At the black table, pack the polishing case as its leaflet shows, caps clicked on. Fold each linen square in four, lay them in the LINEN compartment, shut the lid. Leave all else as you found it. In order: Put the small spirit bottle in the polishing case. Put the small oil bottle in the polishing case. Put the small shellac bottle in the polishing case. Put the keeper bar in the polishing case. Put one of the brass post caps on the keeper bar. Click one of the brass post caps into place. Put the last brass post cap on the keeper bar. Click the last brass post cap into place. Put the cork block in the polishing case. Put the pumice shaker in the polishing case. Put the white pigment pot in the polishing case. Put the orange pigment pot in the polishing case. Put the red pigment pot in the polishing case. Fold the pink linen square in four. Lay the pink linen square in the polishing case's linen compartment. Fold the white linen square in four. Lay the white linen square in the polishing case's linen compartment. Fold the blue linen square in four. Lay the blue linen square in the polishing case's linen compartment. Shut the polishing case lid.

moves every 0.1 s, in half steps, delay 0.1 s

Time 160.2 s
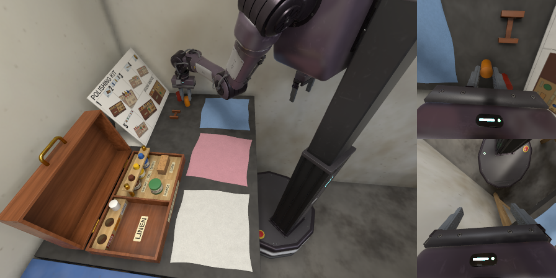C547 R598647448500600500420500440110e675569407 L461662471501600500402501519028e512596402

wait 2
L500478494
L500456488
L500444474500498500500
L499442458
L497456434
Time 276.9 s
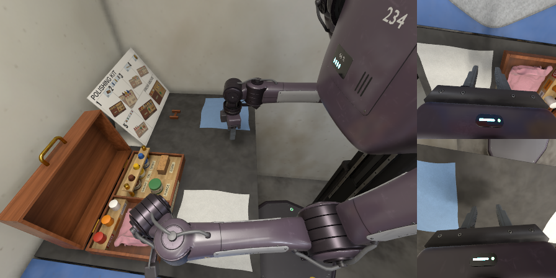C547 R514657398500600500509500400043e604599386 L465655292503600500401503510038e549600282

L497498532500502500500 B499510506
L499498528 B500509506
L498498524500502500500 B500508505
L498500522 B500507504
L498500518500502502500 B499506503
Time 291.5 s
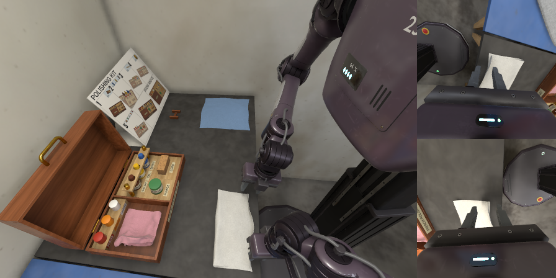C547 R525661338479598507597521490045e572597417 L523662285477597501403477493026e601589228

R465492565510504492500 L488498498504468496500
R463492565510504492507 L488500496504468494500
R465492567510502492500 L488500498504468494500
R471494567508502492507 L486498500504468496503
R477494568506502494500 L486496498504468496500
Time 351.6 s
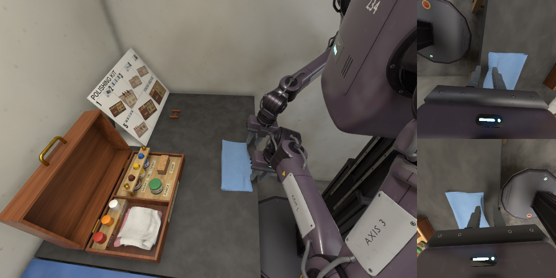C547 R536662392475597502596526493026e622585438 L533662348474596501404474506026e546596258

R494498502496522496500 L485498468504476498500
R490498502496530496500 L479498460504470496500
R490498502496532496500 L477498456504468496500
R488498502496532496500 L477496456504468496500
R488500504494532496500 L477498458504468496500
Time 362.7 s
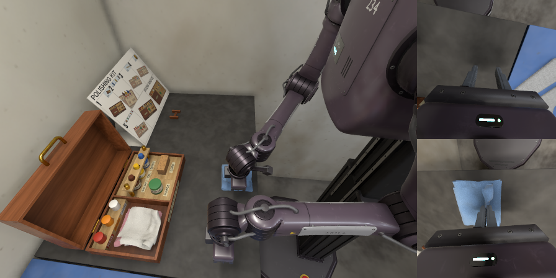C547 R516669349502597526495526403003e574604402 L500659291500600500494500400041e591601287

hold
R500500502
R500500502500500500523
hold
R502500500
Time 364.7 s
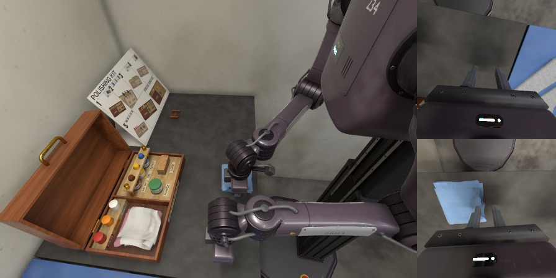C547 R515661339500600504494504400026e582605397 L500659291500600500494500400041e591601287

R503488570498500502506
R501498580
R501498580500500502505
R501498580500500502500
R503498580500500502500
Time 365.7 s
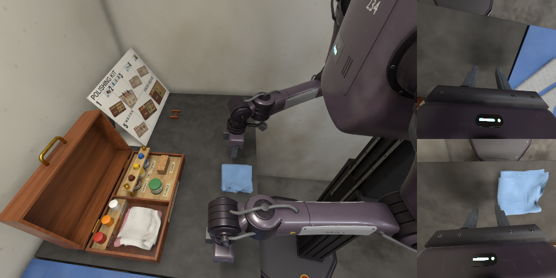C547 R515658382496600502494502400038e603604407 L500659291500600500494500400041e591601287

R501498578500500502505
R501498578500500504500
R501498578
R501496580500500502500
R501496580500500502504
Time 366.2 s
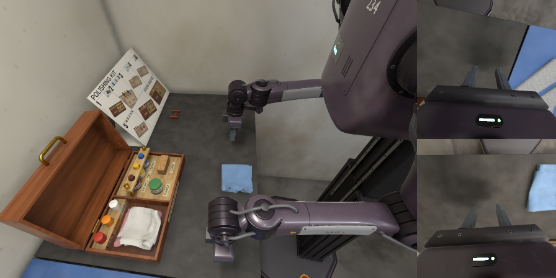C547 R515658404494600501495501400043e609603399 L500659291500600500494500400041e591601287

R501498578500502502500
R501498576500502502500
R503498570500500502500
R503498560500500502503
R501498546
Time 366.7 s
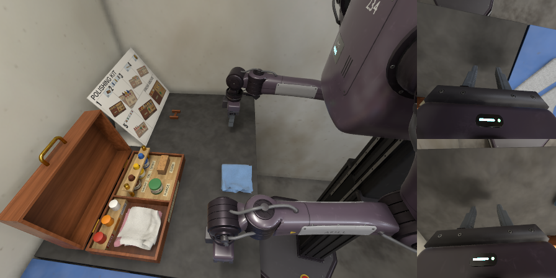C547 R515658423492600500494500400050e604604391 L500659291500600500494500400041e591601287

R501498532502500502500
R502498516
hold
hold
hold
L494498502500506502500
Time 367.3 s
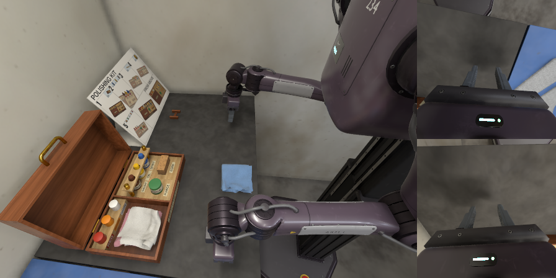C547 R515658428492600501494501400050e603604391 L500659291500600500494500400041e591601287

L484494506498514504496
L474492510498522504500
L466490511496530506493
L462488513496532508500
L464488515498532508500
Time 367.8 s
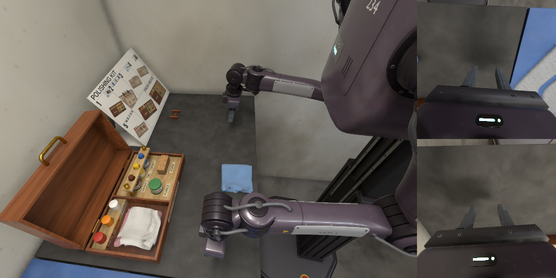C547 R515658428492600501494501400050e603604391 L495658293496600498478497403041e587602285

L464488515498532508497
L464488513496532508494
L464488513496530508500
L464488515498530508497
L464488515498532508500
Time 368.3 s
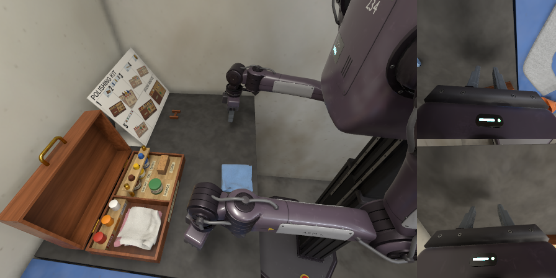C547 R515658428492600501494501400050e603604391 L484655297488599497450492414028e580604284

L464488515498532508497
L464488515496532508500
L462488515496532508497
L462488515498532508500
L462490517498530508496
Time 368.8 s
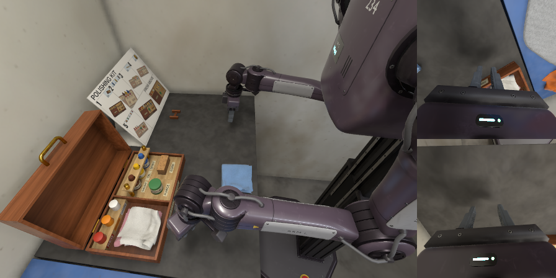C547 R515658428492600501494501400050e603604391 L472652301480598500425485436019e571605285

L460492519496530506500
L458492517494532504497
L456496519494532502500
L454500521494532500500
L452500521494532500500
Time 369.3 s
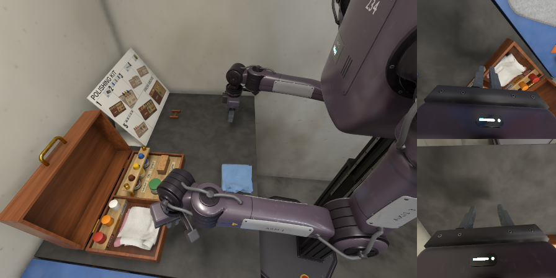C547 R515658428492600501494501400050e603604391 L461651307477597502410479462012e559605286

L452500521494532500496
L452502521492532500500
L452502523492532500500
L450500523494530498500
L452502521494530498497
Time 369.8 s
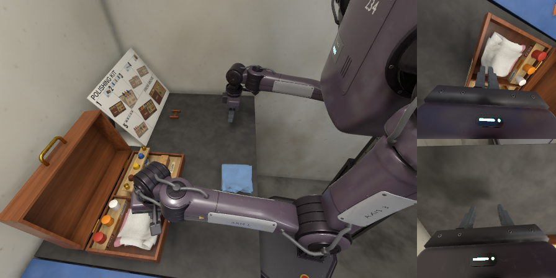C547 R515658428492600501494501400050e603604391 L447651313478598502403479492006e542602288

L458514521494528500500
L468526517494524500500
L484540510
L498550502500504502500
L506544502
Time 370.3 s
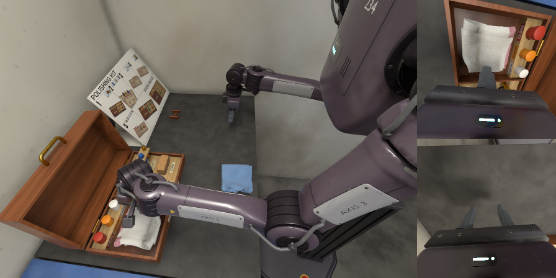C547 R515658428492600501494501400050e603604391 L438659317480598502403480513000e532598286

L506530500
L512518504
L520510506
L524504506
L526502506
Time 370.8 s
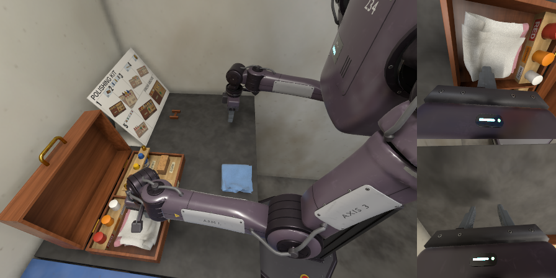C547 R515658428492600501494501400050e603604391 L440666318479598502403479513000e533598284

L526502506
L526504506
L524502508
L524500506
L516488504
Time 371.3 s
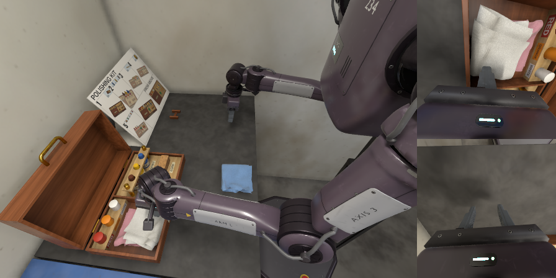C547 R515658428492600501494501400050e603604391 L447667320479598502403479513000e539601283

L508474500
L504456500
L508446502
L516450498500496500500
L528460495502490500500
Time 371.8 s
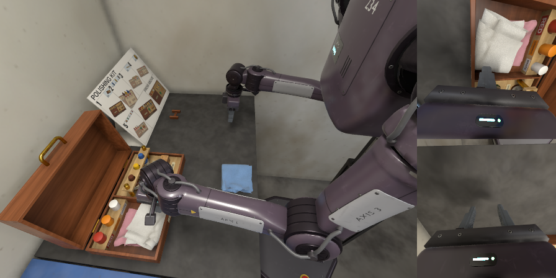C547 R515658428492600501494501400050e603604391 L449658320479598502403479513000e542602285

L542472491502484498500
L552480489504482498500
L552486487504482500500
L546490489504484500500
L534492493502488500500
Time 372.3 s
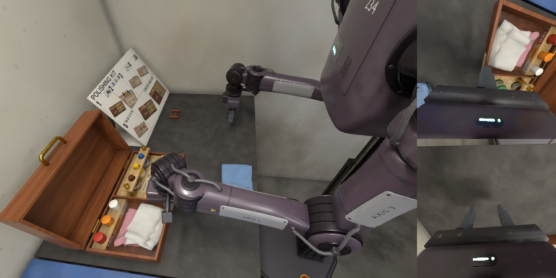C547 R515658428492600501494501400050e603604391 L460651318479598502402479499000e554605286

L522494496502492500500
hold
L504500498
hold
L504498500
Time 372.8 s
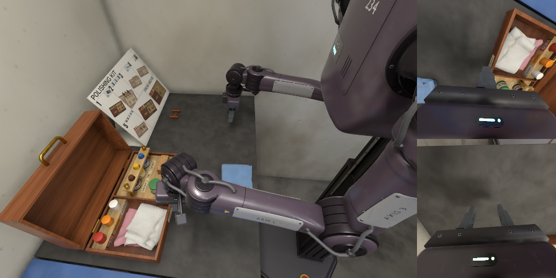C547 R515658428492600501494501400050e603604391 L465650317479598502402479492000e560605286

hold
L500498500
L484500500498502500500
L468502503498506500500
L448504503498510500500
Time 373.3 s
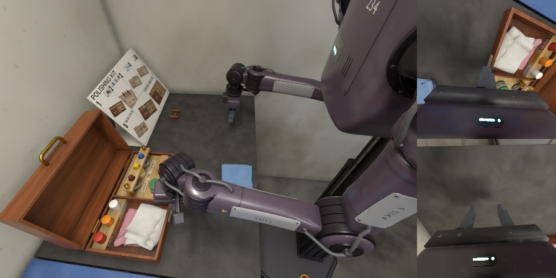C547 R515658428492600501494501400050e603604391 L461650317479598502402479494000e556605287

L432504503498512500500
L426502503496514500500
L428504505496514500500
L430506505498514502500
L436510503498514502500
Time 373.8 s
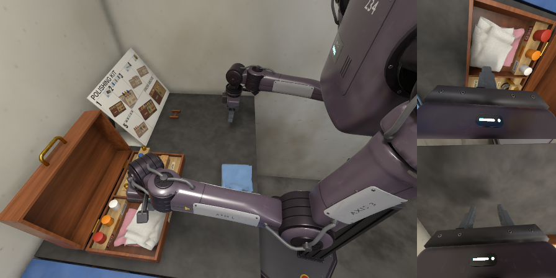C547 R515658428492600501494501400050e603604391 L443652318480598501402480506000e540601288

L450524503498510502500
L466542501
L482552500
L492550500
L498540500
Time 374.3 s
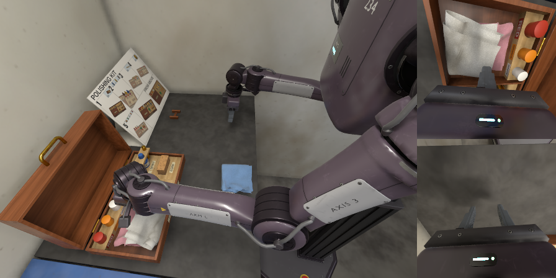C547 R515658428492600501494501400050e603604391 L433662319480598502403480512000e527595287

L500528500
L502514494
L500502490
L500498488
L500498488
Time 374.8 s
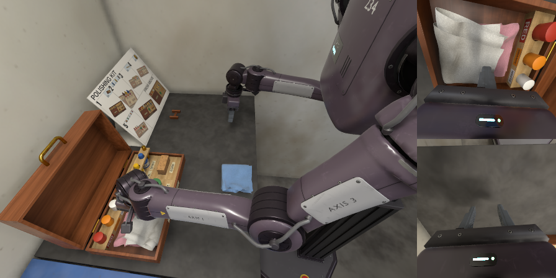C547 R515658428492600501494501400050e603604391 L432668317479598502403479512000e525594286

L500500486
L500498486
L500498488
L500498488
L500498492
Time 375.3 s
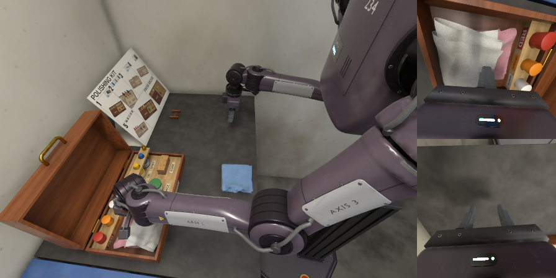C547 R515658428492600501494501400050e603604391 L431668314479598502403479512000e525594285

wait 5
L504498502
hold
hold
L502498500
hold
L502498498
L502498494500502500500
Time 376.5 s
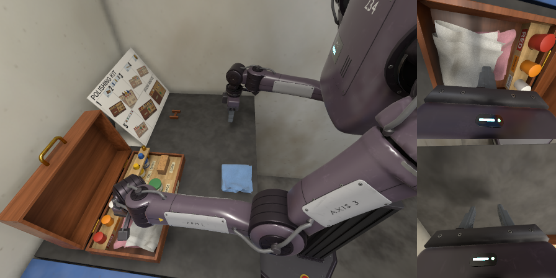C547 R515658428492600501494501400050e603604391 L431668314479598502403479512000e525594285

L502498492
L504498490
L504498490e502502504
L502498492
L504486494
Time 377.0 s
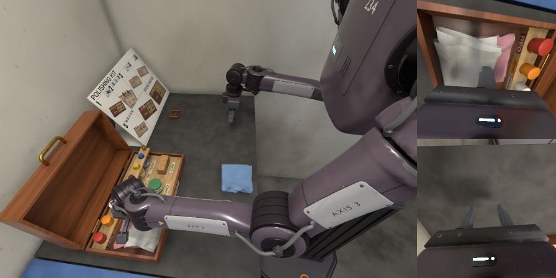C547 R515658428492600501494501400050e603604391 L431668312479598502403479513000e525594284

L506468496
L510450500
L518434504
L532438509502494500507
L550460519504480500500
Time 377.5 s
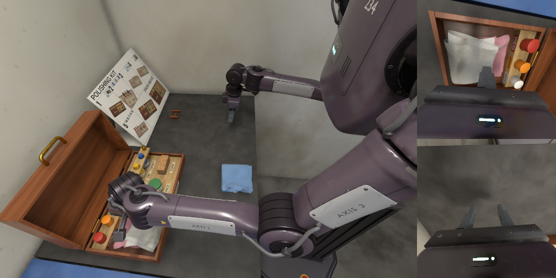C547 R515658428492600501494501400050e603604391 L434656312479598502403479512000e531597286

L564480527506472500509
L573490531508468500500
L575496533508466502510
L575498535508468502500
L575498531508468502504
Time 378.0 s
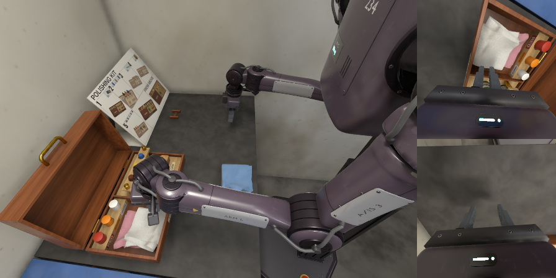C547 R515658428492600501494501400050e603604391 L450652318478597502403478486011e546603287

L573498531508468500500
L569500531508468500504
L563502535506468498500
L559504537506468496503
L553508537506468496500
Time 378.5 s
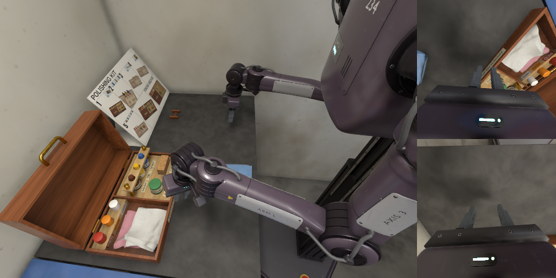C547 R515658428492600501494501400050e603604391 L470652329477597502414480453022e561605281

L551510539506468496504
L549508539506468496500
L549508537506468496504
L549510539506468496500
L549510539506468494504
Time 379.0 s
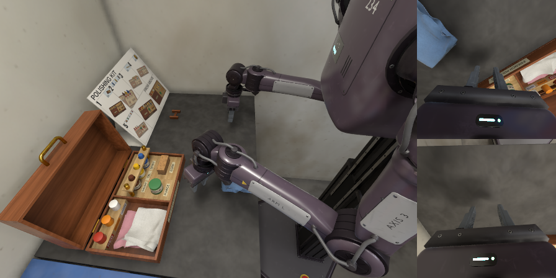C547 R515658428492600501494501400050e603604391 L484654339480598501432487428030e562605278

L549508537506468494500
L549508539508468496503
L549510539508468496500
L549510539506468494503
L551510541504468494500
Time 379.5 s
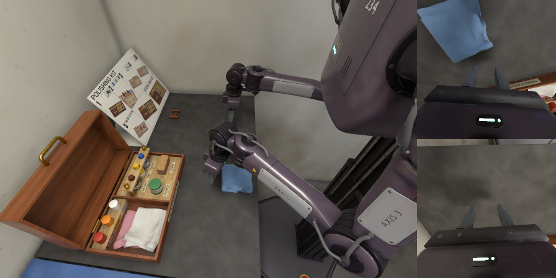C547 R515658428492600501494501400050e603604391 L497657350485599501457495410040e562605279

L555510541500468492500
L559512541496470488500
L555512541496472488500
L551510537496474488500
L543508529496480490500
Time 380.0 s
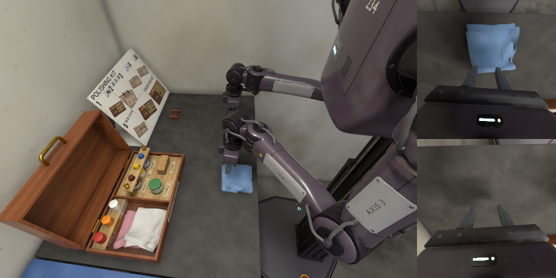C547 R515658428492600501494501400050e603604391 L510661360493600497482495402040e559605285

L532506521498486494500
L520504512500492496500
hold
L504500498
L502498496500500500500
